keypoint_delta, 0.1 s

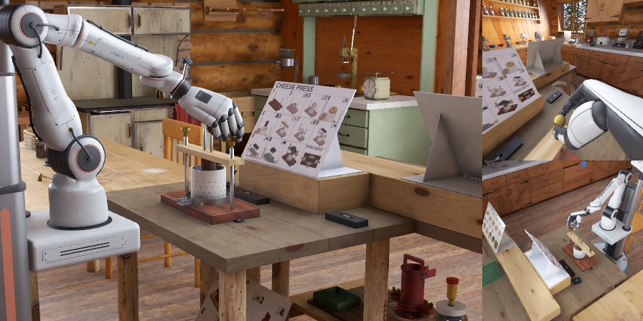R -31 317 2068, 32 82 47, 84 -2 -54, 12, tips 21 44 176, 22 90 177, 10 64 89, -14 61 79, -31 60 72. Base. Camera 567, 0 18 98, 100 0 0

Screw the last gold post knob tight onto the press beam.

R500504499510500494490501507t502521494i503479494m500500500r500500500l501500500 B500500500
